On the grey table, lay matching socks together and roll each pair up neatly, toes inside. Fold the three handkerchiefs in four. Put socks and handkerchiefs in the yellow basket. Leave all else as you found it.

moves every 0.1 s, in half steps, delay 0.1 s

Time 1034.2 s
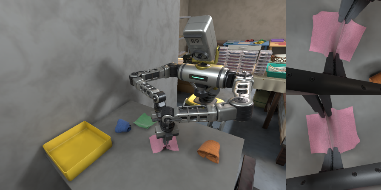C527 R518645410502598481401500487003e481585482 L520645387497598519599500513003e592583367

R500498500 L500498496
R500500502
L500500498
R500500502 L500500498
R500492502 L500492498
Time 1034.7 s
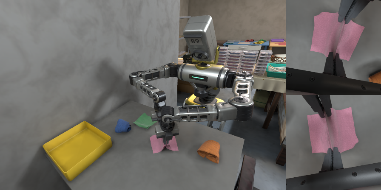C527 R517645410502598481401500487003e481584482 L520644386497598519599500513003e592583367

R500482502 L500482498
R498464500 L500464498
R498450500 L502450498e504468498
R498448502 L502446498
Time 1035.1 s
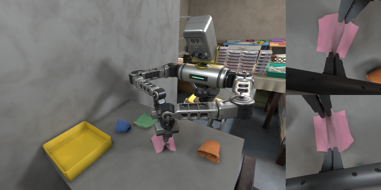C527 R517639409503598481401500487003e480582483 L520639386497598519599500513003e593581367

R500454502 L502452498
R500464502 L502466498
R500474502502498498500 L502474500500496498500
R501484508502492496500 L505482507500490496500
